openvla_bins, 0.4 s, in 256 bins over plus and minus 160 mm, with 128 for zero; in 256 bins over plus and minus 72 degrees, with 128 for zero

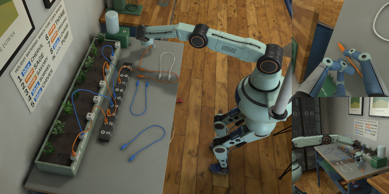R 30 -369 1852, 21 3 98, -25 97 2, 24, tips 0 26 109, 15 9 146, -15 9 146. Base. Camera 2072, 1 -64 -77

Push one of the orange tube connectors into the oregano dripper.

129 133 135 128 128 128 42 128 128 128 128 128 128 128 128 128 128 128 128
